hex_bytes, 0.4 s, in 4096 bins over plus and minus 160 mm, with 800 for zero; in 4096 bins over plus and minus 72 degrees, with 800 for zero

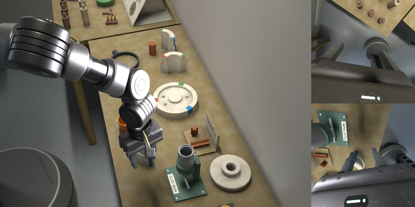R -72 874 640, 0 100 0, -85 0 -52, 50. L -578 704 1515, 0 100 0, 52 0 -85, 110. Base. Camera 1745, -3 71 70, 100 4 0

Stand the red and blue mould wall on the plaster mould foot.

5536F37928008007F38AD800800800800800800000800800800
